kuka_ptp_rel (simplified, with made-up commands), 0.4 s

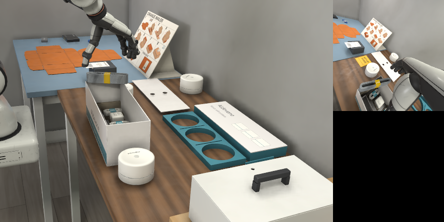R joints -3 -21 131 18 49 -53, 460 125 246, -6 12 -99, 89 45 0, 136, tips 21 -30 167, 30 163 168, 6 163 170, -18 164 164, -39 157 139. Torso joints 472. Base. Camera 119 -1203 655, 37 84 -41, 92 -38 5

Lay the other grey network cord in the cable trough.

PTP_REL {A1 -8.75, A2 -2.71, A3 2.00, A4 -19.01, A5 -8.23, A6 36.70}
